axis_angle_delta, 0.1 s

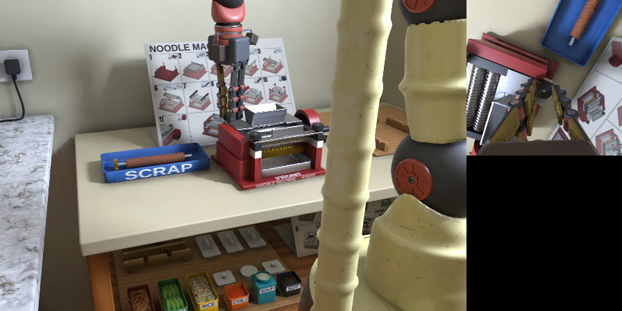R 602 111 131, 0 -1 -100, 87 49 -1, 26. Camera -359 430 432, 87 -30 -38, -32 -95 0

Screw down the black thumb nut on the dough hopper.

position: -0.2 -0.1 0.0; rotation: -0.02 0.01 -1.00 29.9; gripper: 2.1
